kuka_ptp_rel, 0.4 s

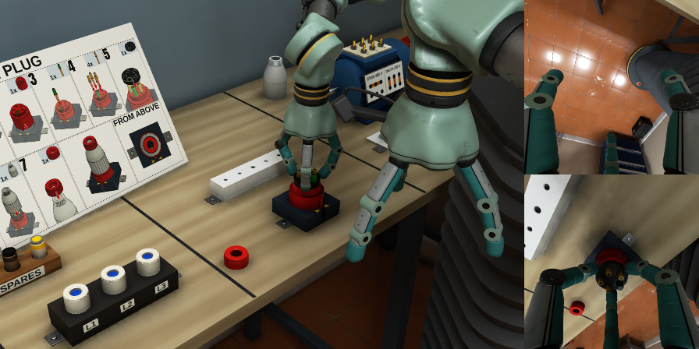R joints 83 36 -97 112 -129 99 88, 446 -142 82, 0 0 -100, -75 66 0, 46, tips 0 -31 146, 26 16 146, -27 16 146. L joints 109 62 -86 117 -120 131 -80, 402 316 305, 0 0 -100, 0 -100 0, 142, tips 0 82 147, 71 -41 147, -71 -41 147. Torso joints 428. Camera 613 891 729, -7 -85 -53, -100 7 2

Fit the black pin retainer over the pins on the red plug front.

R: PTP_REL {A1 1.66, A2 0.38, A3 0.37, A4 1.05, A5 0.89, A6 1.18, A7 -0.58}
R: GRIP(62.2)
R: SET_thumb({thumb_x 0.0, thumb_y -10.6, thumb_z 0.2})
R: SET_index({index_x 9.1, index_y 5.3, index_z 0.2})
R: SET_middle({middle_x -9.1, middle_y 4.9, middle_z 0.2})
L: PTP_REL {A1 0.02, A2 0.04, A3 0.02, A4 0.07, A5 0.01, A6 0.01, A7 0.02}
